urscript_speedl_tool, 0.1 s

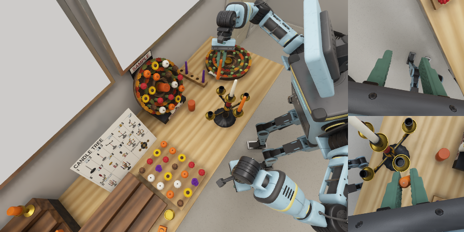R 170 734 683, -8 86 -50, -99 0 15, 15. L 175 843 116, 0 100 0, -13 0 99, 44. Base. Camera 1113, -9 88 46, 99 11 0

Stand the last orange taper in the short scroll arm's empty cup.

speedl(in_tool([0.036, -0.023, 0.030, 0.00, 0.00, 0.00]), a=5) # right
rq_move(254) # right
speedl(in_tool([0.000, 0.000, 0.000, 0.00, 0.00, 0.00]), a=5) # left
rq_move(152) # left
set_base([0.000, 0.000, 0.00])
